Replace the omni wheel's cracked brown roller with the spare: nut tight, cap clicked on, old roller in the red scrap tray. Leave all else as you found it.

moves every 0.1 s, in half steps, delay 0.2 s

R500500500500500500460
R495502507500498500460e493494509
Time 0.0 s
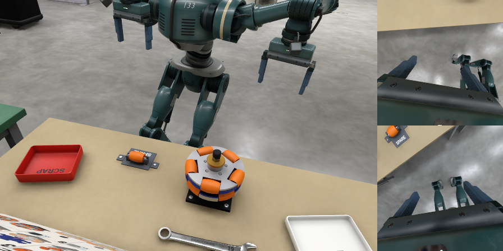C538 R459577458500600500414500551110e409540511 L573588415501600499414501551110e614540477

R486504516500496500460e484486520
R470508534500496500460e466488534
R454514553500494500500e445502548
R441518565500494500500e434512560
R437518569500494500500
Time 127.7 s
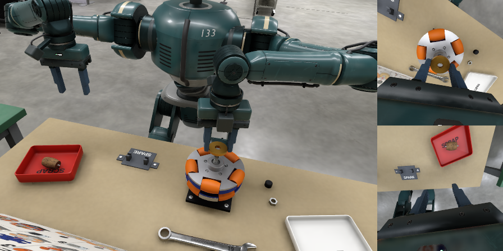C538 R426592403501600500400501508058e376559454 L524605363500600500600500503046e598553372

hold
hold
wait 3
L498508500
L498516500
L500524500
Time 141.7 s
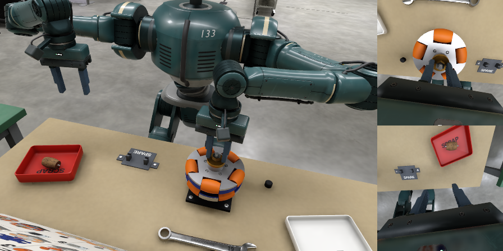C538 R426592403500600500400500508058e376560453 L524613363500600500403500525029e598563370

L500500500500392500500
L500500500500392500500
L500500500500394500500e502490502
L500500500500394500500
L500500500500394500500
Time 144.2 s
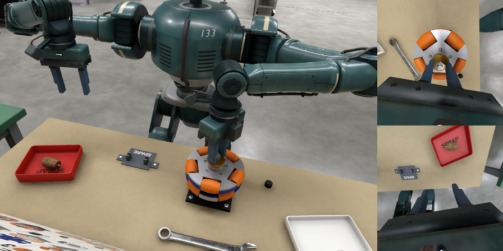C538 R426592403500600500400500508058e376559454 L524613363499600500569501572029e598555371

hold
L500500500500508500500
L500500500500546500500
L500500500500586500500e500502500
L500500500500604500500
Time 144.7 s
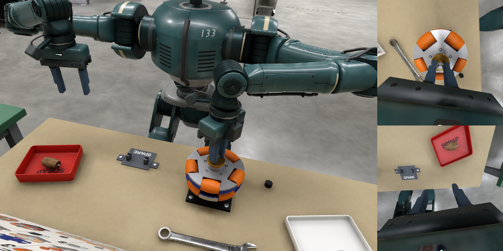C538 R426592403500600500400500508058e376559454 L524613363499600500571501571018e598555371

L500500500500606500500
L500500500500606500500
L500500502500608500500
L500500502500608500500e502502500
L500500500500608500500
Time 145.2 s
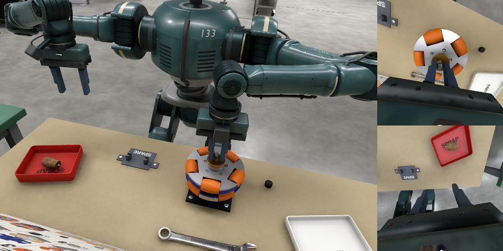C538 R426592403500600500400500508058e376560453 L524613363499600500597501478018e598557371

L502500500500608500500
L502500500500606500500
L502500500500606500500
L502500500500608500500e500502500
L502500500498608500500
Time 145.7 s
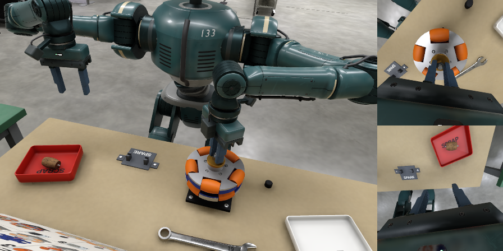C538 R426592403500600500400500508058e376559454 L524613363500600500533501406018e598559370

L502500500500608500500
L502500500500606500500
L502500500500606500500e500502500
L502500500500608500500
L502502500500608500500
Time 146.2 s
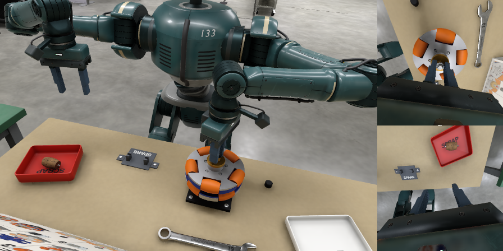C538 R426592403500600500400500508058e376560454 L524613363500600500438500422018e598561370

L502502500500606500500
L500502500500606500500e502502500
L500502500500608500500
L500502500500608502500
L500502500500608502500
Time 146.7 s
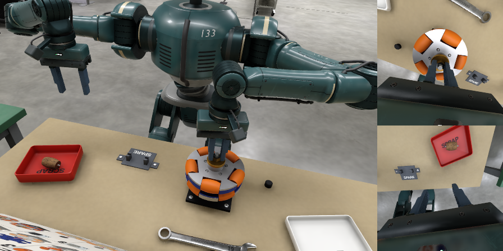C538 R426592403500600500400500508058e376560453 L524613363500600500401500511018e598562370

L500502500500608500500
L500502500500608500500e502502500
L500502500500600502500
L500502500500562502500
L500502500500522500500
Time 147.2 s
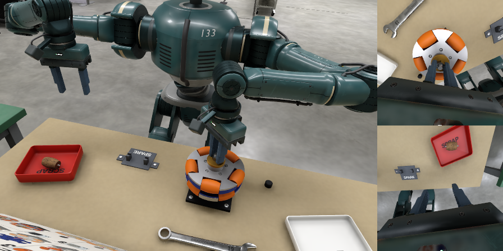C538 R426592403500600500400500508058e376559453 L524613363500600500456500590018e598564370

hold
hold
L500502500500500500511
hold
hold
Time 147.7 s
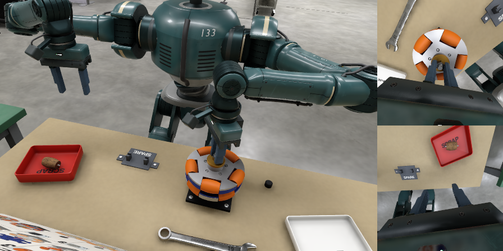C538 R426592403500600500400500508058e376559454 L524613363500600500474500596019e598564370

hold
L500498500500474500500
L500498500500432500500
L500500500500404500500e502490502
L500500500500394500500
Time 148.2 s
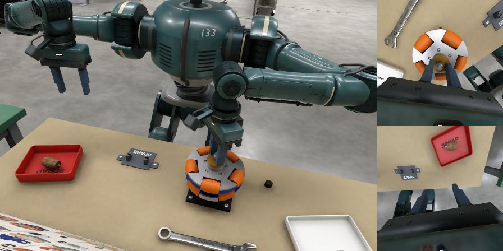C538 R426592403500600500400500508058e376559454 L524613363500600500460500592029e598564370

L500498500500392500500
L500500500500394500500
L500500500500394500500
L500500500500392500500e498492500
L500500500500392500500
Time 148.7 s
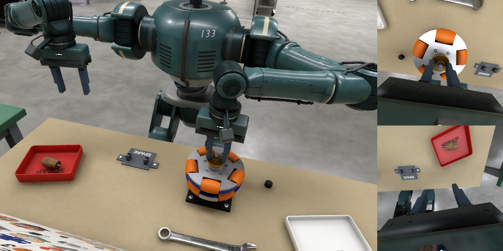C538 R426592403500600500400500508058e376560453 L524613363500600500401500517029e598563370

L500500500500394500500
L500500500500394500500
L500500500500392500500e502490502
L500500500500392500500
L500500500500394500500
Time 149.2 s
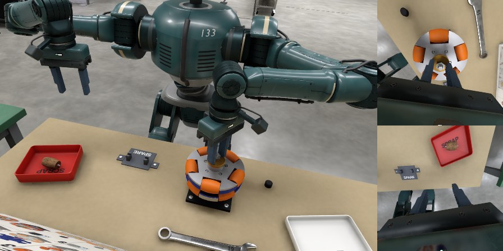C538 R426592403500600500400500508058e376559454 L524613363500600500433500426029e598562370

L500500500500394500500
L500500500500392500500e502490502
L500500500500392500500
L500500500500394500500
L500500500500394500500
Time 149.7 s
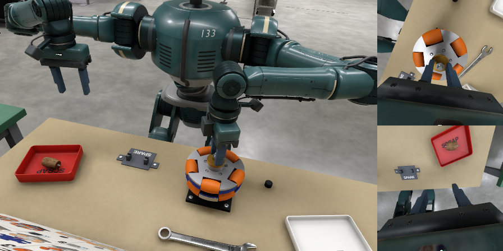C538 R426592403500600500400500508058e376560453 L524613363500600500527500404029e598559371

L500498500500392500500e502490502
L500498500500392500500
L500500500500394500500
L500502500500394500500
L500500500500394500500e500488502
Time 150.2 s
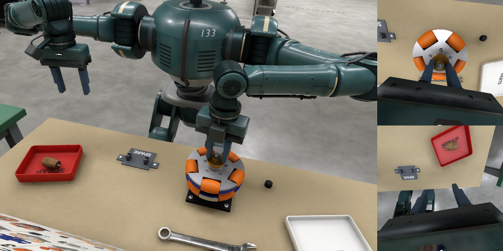C538 R426592403500600500400500508058e376559453 L524613363500600500596500472029e598558371

L500500500500392500500
L500500500500392500500
L500500500502418500500
L500500500500460500500
hold
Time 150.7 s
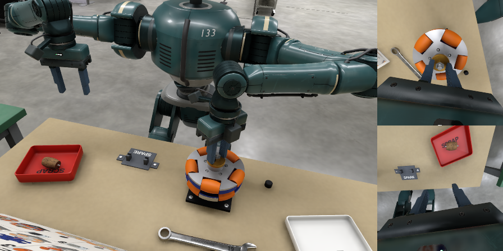C538 R426592403500600500400500508058e376559454 L524613363499600500577500564029e598556371

L500500500500500500500
hold
L500500500500500500471
hold
hold
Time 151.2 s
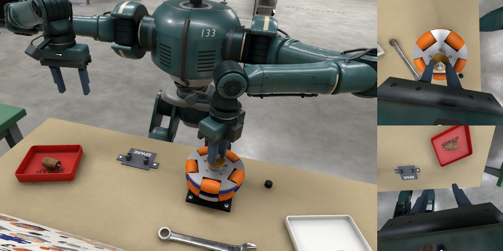C538 R426592403500600500400500508058e376559454 L524613363499600500570500571029e598556371

hold
hold
hold
L500500500500524500500
L500500500500568500500
L500500500500598500500e500502500
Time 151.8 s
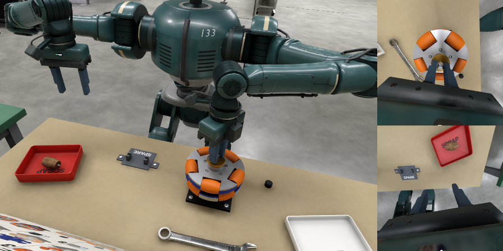C538 R426592403500600500400500508058e376559454 L524613363499600500570501571018e598556371

L500500502500606500500
L500500502500606500500
L500500502500606500500
L500500502500608500500
L500500502500608500500e502502500
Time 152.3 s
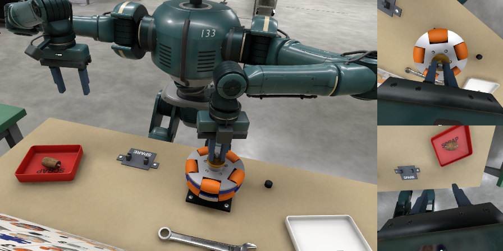C538 R426592402500600500400500508058e376559454 L524613363499600500600501497018e598557371

L502500502500606500500
L502500502500606500500
L502500500500608500500
L502500500500608500500
L502500500500606500500e500502500
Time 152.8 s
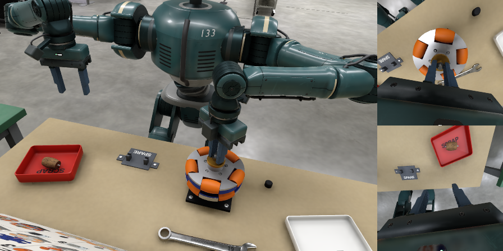C538 R426592402500600500400500508058e376559454 L524613363500600500551500414018e598559371

L502500500500606500500
L502500500500608500500
L502500500500608500500
L502500500500608502500e504504502
L502500500500606502500
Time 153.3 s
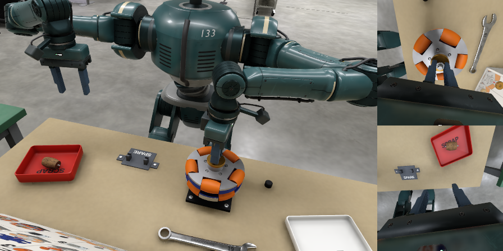C538 R426592403501600500400501508058e376560454 L524613363500600500454500411018e598561370

L502502500498606500500
L502502500498608500500
L500502500500608500500e502502500
L500502500500608500500
L500502500500606500500
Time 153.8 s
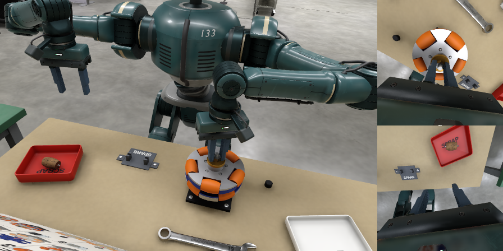C538 R426592403500600500400500508058e376559453 L524613363500600500400500492018e598563370

L500502500500606500500
L500502500500608500500
L500502500500608502500e504502502
L500502500500582502500
L500502500500540500500
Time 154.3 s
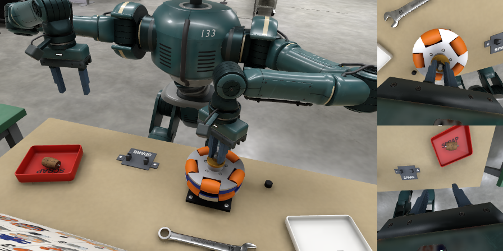C538 R426592403500600500400500508058e376560453 L524613363500600500440500580018e598564370

hold
hold
L500502500500500500511
hold
hold
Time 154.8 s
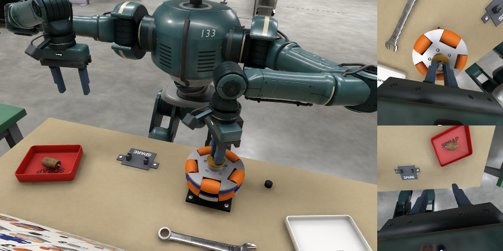C538 R426592403500600500400500508058e376560453 L524613363500600500474500596018e598564370

hold
L500498500500492500500
L500498500500458500500
L500500500500420500500
L500500500500402500500
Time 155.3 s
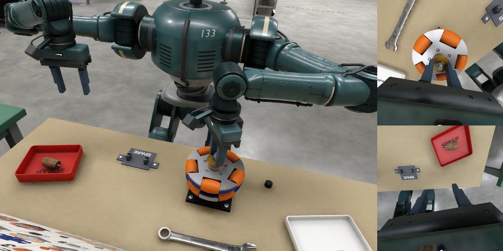C538 R426592403500600500400500508058e376560453 L524614363500600500472500596029e598564370

L500500500500398500500e498494500
L500500500500398500500
L500500500500400500500
L500500500500400500500e498494500
L500500500500398500500
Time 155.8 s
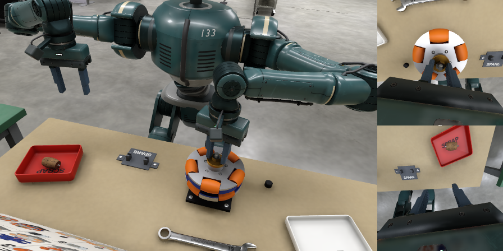C538 R426592403500600500400500508058e376559454 L524613363500600500409500541029e598563370

L500500500500398500500
L500500500500400500500e502488502
L500500500500400500500
L500498500500398500500
L500500500500398500500
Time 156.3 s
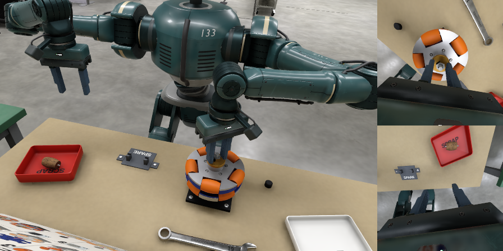C538 R426592403500600500400500508058e376559454 L524614363500600500414500450029e598562370

L500500500500400500500
L500500500500400500500
L500500500500398500500e502490502
L500500500500398500500
L500498500500400500500
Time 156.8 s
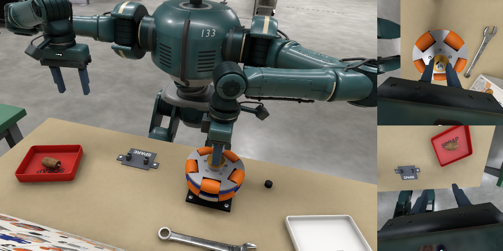C538 R426592403500600500400500508058e376559454 L524613363500600500491500400029e598561370

L500500500500398500500
L500500500500398500500e502490502
L500500500500400500500
L500500500500406500500
L500500500500440500500
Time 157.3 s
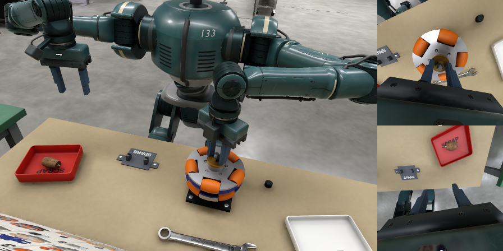C538 R426592403500600500400500508058e376559453 L524613363500600500570500428029e598558371

hold
hold
hold
L500500500500500500471
hold
